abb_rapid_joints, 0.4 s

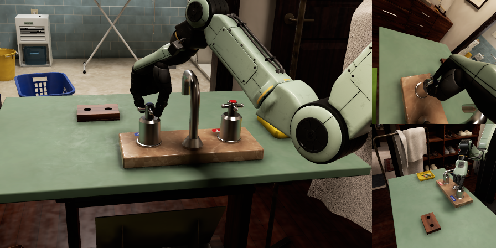R joints -7 24 97 8 -86 -15, 693 90 922, 0 0 -100, 92 39 0, 9, tips 19 40 148, 20 83 150, 8 54 76, -13 51 67. Torso joints 645. Base. Camera -119 558 1278, 76 -53 -39, -56 -83 4
MoveAbsJ [-6.7,24.1,97.0,8.4,-85.9,-15.0], vmax, fine, tool0;
g_MoveTo 9.1;
Set_thumb [19.4,40.2,148.4];
Set_index [20.1,82.8,149.9];
Set_middle [8.4,54.1,75.6];
Set_ring [-13.4,51.3,67.4];
Set_torso [644.6];
Set_base [0.0,0.0,0.0];

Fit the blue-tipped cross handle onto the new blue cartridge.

MoveAbsJ [-6.8,24.6,97.6,8.3,-87.1,-14.8], vmax, fine, tool0;
g_MoveTo 22.0;
Set_thumb [19.4,27.4,148.4];
Set_index [19.1,88.8,149.9];
Set_middle [7.5,51.9,88.1];
Set_ring [-13.3,48.1,78.7];
